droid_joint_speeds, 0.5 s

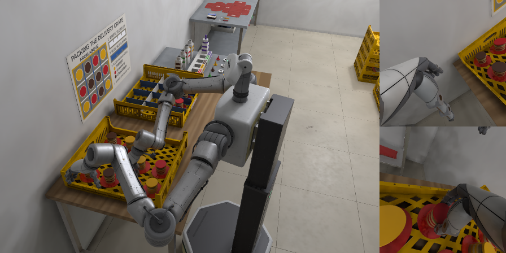R joints 84 6 -100 93 40 -44 67, 480 286 823, 0 0 -100, 46 89 0, 52, tips 13 15 134, 25 83 136, 7 83 135, -11 43 71. L joints -5 80 15 128 62 -77 44, 506 522 1030, 0 0 -100, -99 -17 0, 104, tips 9 10 133, 25 -112 135, 6 -113 135, -11 -113 131. Torso joints 705. Base. Camera -248 1103 2032, 34 -70 -63, -89 -46 2

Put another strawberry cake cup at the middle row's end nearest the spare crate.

[0.06, 0.03, 0.04, 0.06, 0.06, -0.03, -0.01, 0.66, 0.001, 0.008, -0.003, 0.001, -0.007, -0.002, 0.000, -0.008, -0.001, 0.000, 0.000, -0.007, 0.00, 0.00, 0.00, 0.00, 0.00, 0.00, 0.00, 0.00, 0.000, 0.000, 0.000, 0.000, 0.000, 0.000, 0.000, 0.000, 0.000, 0.000, 0.000, 0.000, 0.000, 0.000, 0.000, 0.000]
